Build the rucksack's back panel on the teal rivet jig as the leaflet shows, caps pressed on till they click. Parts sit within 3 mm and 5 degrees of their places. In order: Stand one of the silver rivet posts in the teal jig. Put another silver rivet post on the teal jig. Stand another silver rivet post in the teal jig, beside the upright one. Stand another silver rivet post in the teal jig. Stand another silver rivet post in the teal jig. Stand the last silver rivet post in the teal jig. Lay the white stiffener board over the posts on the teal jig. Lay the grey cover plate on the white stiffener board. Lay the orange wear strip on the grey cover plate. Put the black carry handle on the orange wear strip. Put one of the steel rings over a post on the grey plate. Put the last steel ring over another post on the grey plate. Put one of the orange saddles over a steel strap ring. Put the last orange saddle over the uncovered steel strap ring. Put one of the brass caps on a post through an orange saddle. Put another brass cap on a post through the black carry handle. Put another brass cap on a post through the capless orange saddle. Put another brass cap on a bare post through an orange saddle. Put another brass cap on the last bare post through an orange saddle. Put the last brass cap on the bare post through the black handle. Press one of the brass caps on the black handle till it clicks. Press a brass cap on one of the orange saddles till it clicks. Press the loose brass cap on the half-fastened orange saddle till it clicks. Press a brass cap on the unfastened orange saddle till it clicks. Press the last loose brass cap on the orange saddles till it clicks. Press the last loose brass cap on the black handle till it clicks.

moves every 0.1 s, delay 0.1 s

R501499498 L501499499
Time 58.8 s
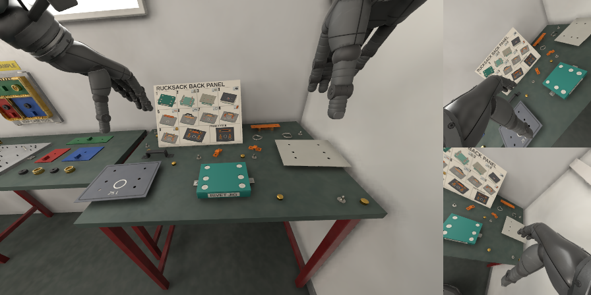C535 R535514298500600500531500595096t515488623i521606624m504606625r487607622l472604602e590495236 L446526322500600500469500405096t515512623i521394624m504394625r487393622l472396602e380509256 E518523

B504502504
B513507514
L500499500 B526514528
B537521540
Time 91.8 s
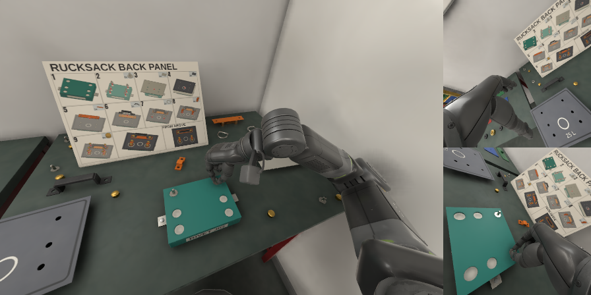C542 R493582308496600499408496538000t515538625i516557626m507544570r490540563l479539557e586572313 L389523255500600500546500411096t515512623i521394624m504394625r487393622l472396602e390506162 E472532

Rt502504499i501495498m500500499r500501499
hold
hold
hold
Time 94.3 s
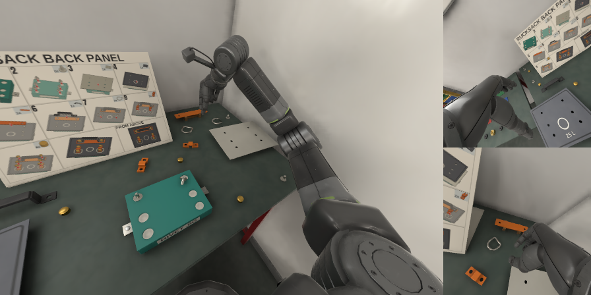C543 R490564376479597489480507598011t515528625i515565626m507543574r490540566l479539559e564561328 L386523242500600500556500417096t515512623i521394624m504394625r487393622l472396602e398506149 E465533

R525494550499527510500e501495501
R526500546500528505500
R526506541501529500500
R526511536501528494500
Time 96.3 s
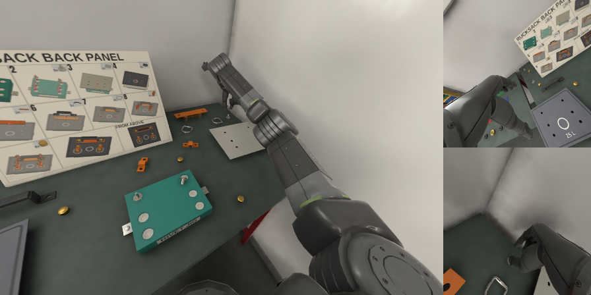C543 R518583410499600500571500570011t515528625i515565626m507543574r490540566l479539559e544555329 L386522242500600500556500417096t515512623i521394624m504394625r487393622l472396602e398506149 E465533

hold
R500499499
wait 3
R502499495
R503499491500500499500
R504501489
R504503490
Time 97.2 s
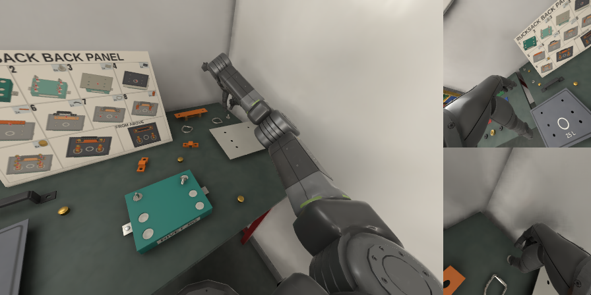C543 R518583408500600500571500570011t515528625i515565626m507543574r490540566l479539559e547557329 L386522242500600500556500417096t515512623i521394624m504394625r487393622l472396602e398506149 E465533

R503506493
R502508497
R501510499
R500510500e501502499
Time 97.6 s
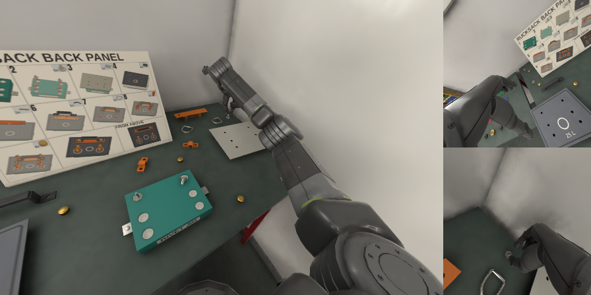C543 R519586406500600500571500570011t515528625i515565626m507543574r490540566l479539559e550559329 L386522242500600500556500417096t515512623i521394624m504394625r487393622l472396602e398506149 E465533

R500508499
R501506499
hold
hold
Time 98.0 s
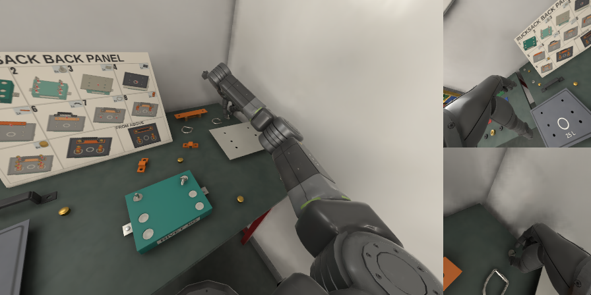C543 R519590407500600500571500570011t515528625i515565626m507543574r490540566l479539559e550561329 L386523242500600500556500417096t515512623i521394624m504394625r487393622l472396602e398506149 E465533

hold
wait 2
Rt500507500i501493500
hold
Rt500506500i501493500
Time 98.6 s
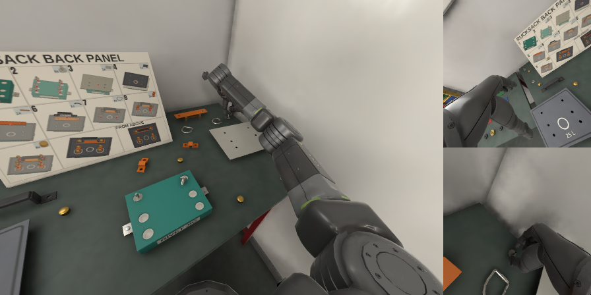C543 R519590407500600500571500570006t515531625i516562626m507543574r490540566l479539559e550560329 L386523242500600500556500417096t515512623i521394624m504394625r487393622l472396602e398506149 E465533

Rt500506499i501493499
R500499499t500506500i501493500
Ri501494500
Rt500503498i500496498m500500499r500500499
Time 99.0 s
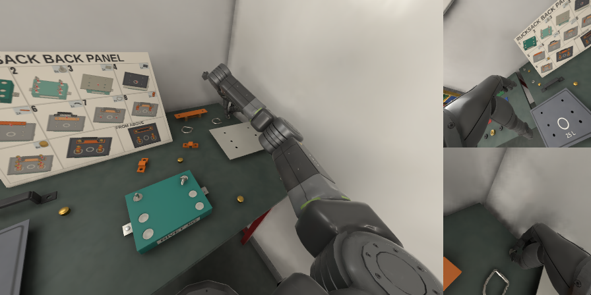C543 R519590407500600500571500570000t515537625i516556627m507543574r490540566l479539559e550560329 L386523242500600500556500417096t515512623i521394624m504394625r487393622l472396602e398506149 E465533

Ri500496498m500500497r500500498l500500498
Ri500498498r500500497
Rt501505499i500500499m500500497l500500498
hold
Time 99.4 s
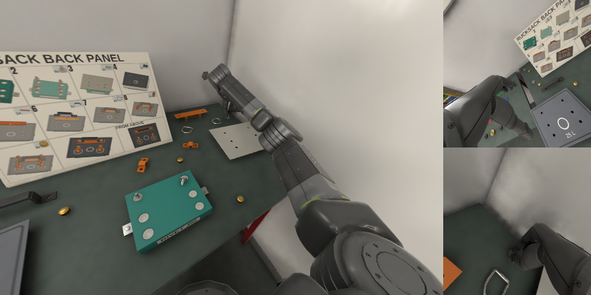C543 R519590407500600500571500570000t514534625i516552626m507543571r490540563l478539557e550560329 L386523242500600500556500417096t515512623i521394624m504394625r487393622l472396602e398506149 E465533

hold
R501495499
R500490499
R495479499502497501500i500501499m500500499r500501499l501500499
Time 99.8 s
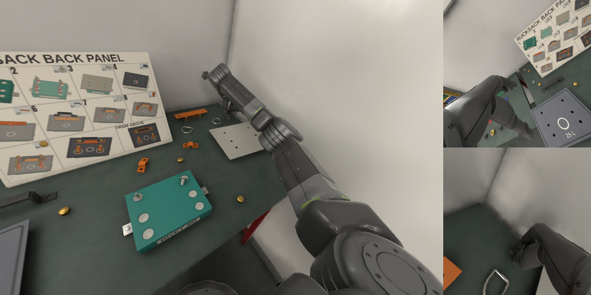C543 R519588407500600500571500570000t515534625i516552626m507543570r490540563l478539557e550560329 L386523242500600500556500417096t515512623i521394624m504394625r487393622l472396602e398506149 E465533

R488471496505493501500
R477463488509487501500
R468461479511482501500
R464462471511478502500e514497500
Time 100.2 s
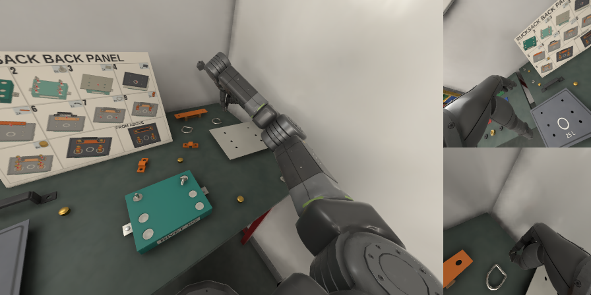C543 R510575403498599511559492580000t515534625i516553626m507543570r490541562l479539556e552558329 L386522242500600500556500417096t515512623i521394624m504394625r487393622l472396602e398506149 E465533

R463465465509475502500e515497499
R467469460507473501500e515498499
R469473456506472500500e514500499
R473478452505471498500e515501498
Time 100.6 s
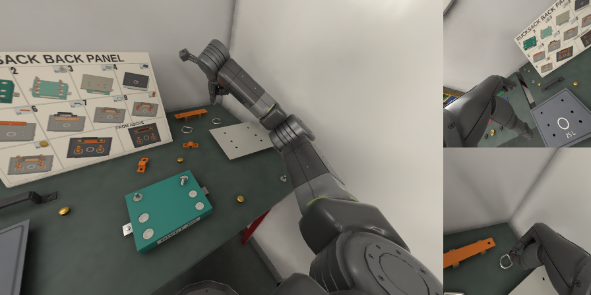C543 R496563388491598520527483595000t515534625i516553626m507543570r490541562l479539556e559557329 L386522242500600500556500417096t515512623i521394624m504394625r487393622l472396602e398506150 E465533

R476480448504470497500e514499498
R480483445503470497500t502506498i500501499
R483485444503470496500
R485488442503470495500
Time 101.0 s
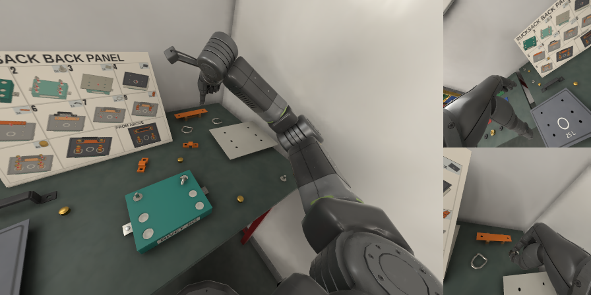C543 R487556367487597522486476596000t515534625i516553626m507543570r490541562l479539556e564557328 L386522242500600500556500417096t515512623i521394624m504394625r487393622l472396602e398506150 E465533

R486490442503471495500
R487491441502471494500
R488493441503472494500
R489494440503472495500e498495501
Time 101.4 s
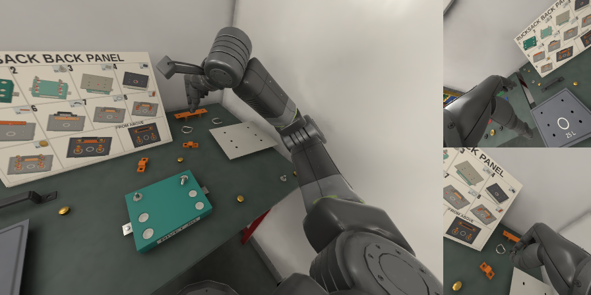C543 R481552344487597522448475582000t515535625i516553626m507543570r490541562l479539556e564556328 L386522242500600500556500417096t515512623i521394624m504394625r487393622l472396602e398506150 E465533

R489496439503471495500e495495501
R489497440502471495500e490495502
R488499440502472495500
R487502440501473495500
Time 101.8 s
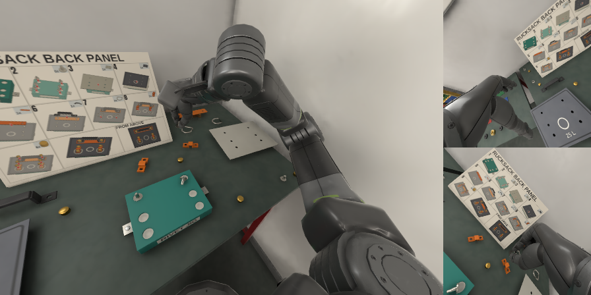C543 R476552320485597521420476554000t515535625i516553626m507543570r490541562l479539556e561554329 L386522242500600500556500417096t515512623i521394624m504394625r487393622l472396602e398506150 E465533

R486503441500473495500
R485506442498473495500
R484509443497474494500
R482515446494475492500
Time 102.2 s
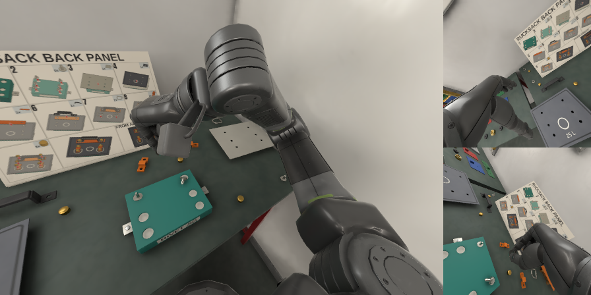C543 R470554296486598515404483522000t515535625i516553626m507543570r490541562l479539556e548553330 L386522242500600500556500417096t515512623i521394624m504394625r487393622l472396602e398506150 E465533

R480522451493477491500
R483534461492481490500
R488540473492486491500
R496538487494492494500
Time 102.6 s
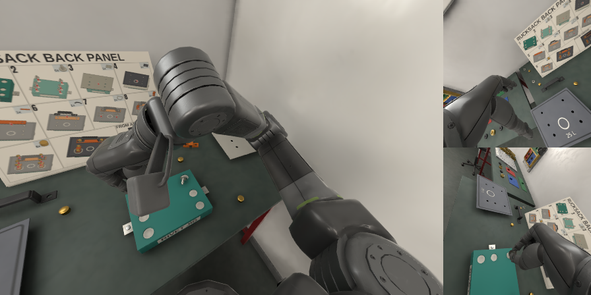C543 R464567279498600502400498496000t515535625i516553626m507543570r490541562l479539556e536560329 L386522242500600500556500417096t515512623i521394624m504394625r487393622l472396602e398506150 E465533

R502527497497496498500
R504514501
R502505501500500500500
hold
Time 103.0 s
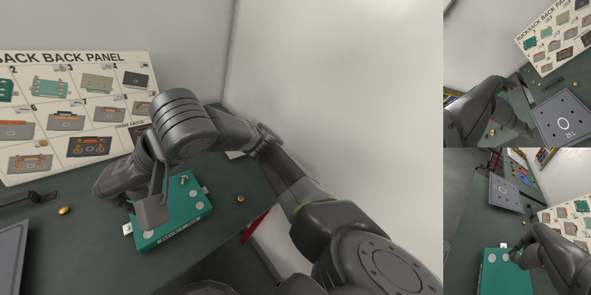C543 R464575279500600500400500492000t515535625i516553626m507543570r490541562l479539556e538566328 L386522242500600500556500417096t515512623i521394624m504394625r487393622l472396602e398506150 E465533

R501499500
hold
hold
hold
hold
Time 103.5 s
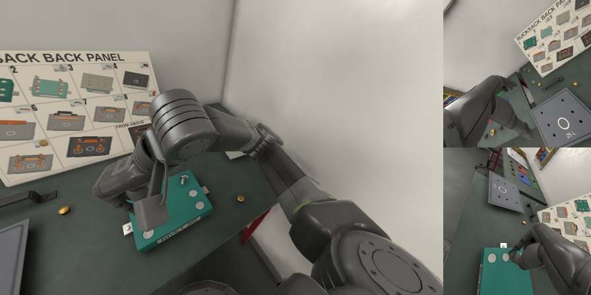C543 R464575279500600500400500493000t515535625i516553626m507543570r490541562l479539556e538566328 L386522242500600500556500417096t515512623i521394624m504394625r487393622l472396602e398506150 E465533

hold
hold
R501499501
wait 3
R504505499498500503500
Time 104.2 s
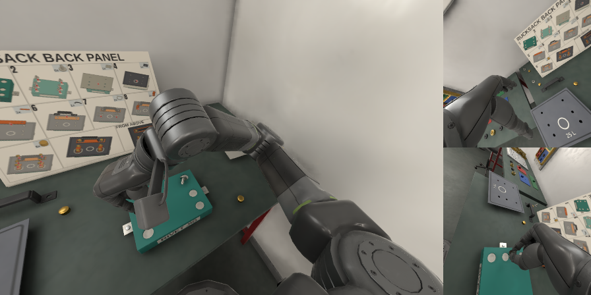C543 R464575279500600500400500493000t515535625i516553626m507543570r490541562l479539556e538566328 L386522242500600500556500417096t515512623i521394624m504394625r487393622l472396602e398506150 E465533

R506511499497500505500
R506513500
R503511500499500502500
R501509500
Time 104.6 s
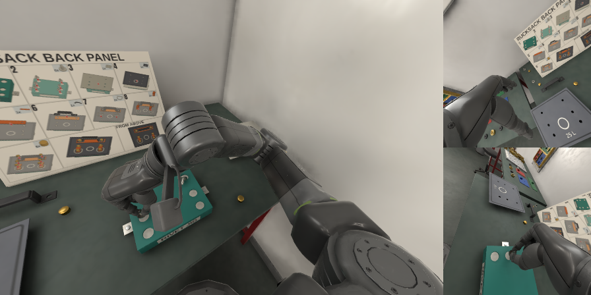C543 R465579279495600497400495493000t515535625i516553626m507543570r490541562l479539556e543571327 L386522242500600500556500417096t515512623i521394624m504394625r487393622l472396602e398506150 E465533

R501508500
R501505500
R501503499
hold
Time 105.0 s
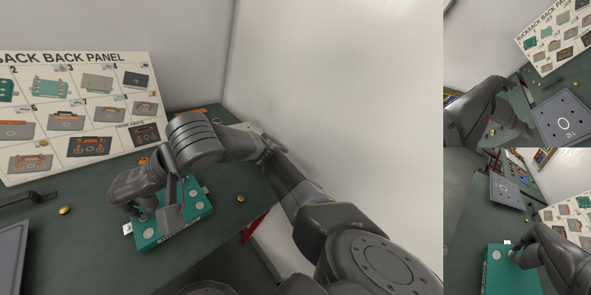C543 R465582279495600497400495493000t516535625i516553626m507543570r490541562l479539556e544573327 L386522242500600500556500417096t515512623i521394624m504394625r487393622l472396602e398506150 E465533

R501501500
hold
hold
hold
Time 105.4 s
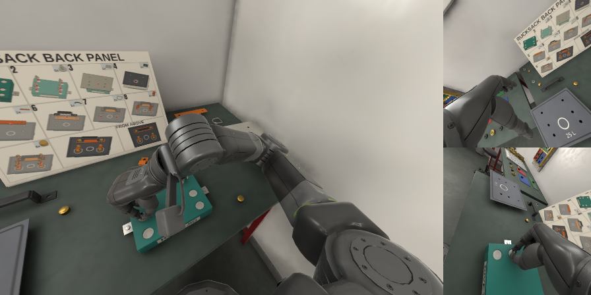C543 R465582279495600497400495493000t516535625i516553626m507543570r490541562l479539556e544573327 L386522242500600500556500417096t515512623i521394624m504394625r487393622l472396602e398506150 E465533

Rt500503500
Rt501500500
Rt500499500i500501501
Rt500499500i500502501
Rt500498500i499503501
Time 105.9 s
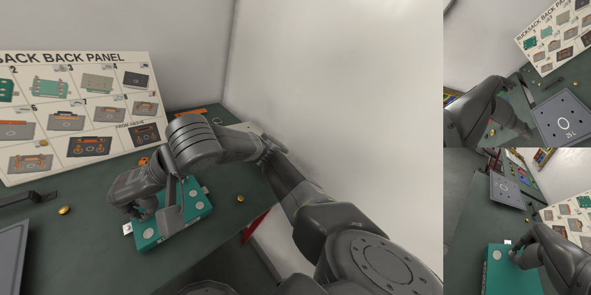C543 R465582279495600497400495493001t516533625i516554626m507543570r490541562l479539556e544573327 L386522242500600500556500417096t515512623i521394624m504394625r487393622l472396602e398506150 E465533

Rt500497500i499503500
Rt500491499i499511499m500500502r500500502l500500501
Rt499489499i499510499m500500503l500500502
Rt499490499i499507499
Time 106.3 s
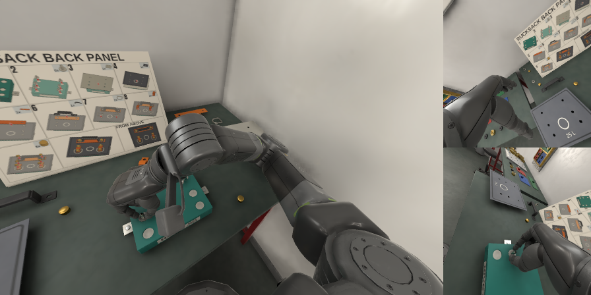C543 R465582279495600497400495493011t516527624i515562626m507543571r490541563l479539557e544573327 L386522242500600500556500417096t515512623i521394624m504394625r487393622l472396602e398506150 E465533

Rt499494500m499500502r500500502l500500502
R502496500t500500501m499500502
R502492500t500504501
R501486503t500505500m500500501r500500501l500500501
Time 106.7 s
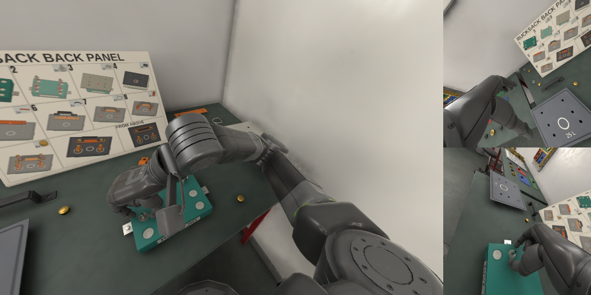C543 R465581279495600497400495493016t515523625i515564625m506543574r490541565l479539559e544573327 L386522242500600500556500417096t515512623i521394624m504394625r487393622l472396602e398506150 E465533

R500480508t500505500
R498475519501500499500t500504500
R497473531502500498500t500503500
R497475539502500497500
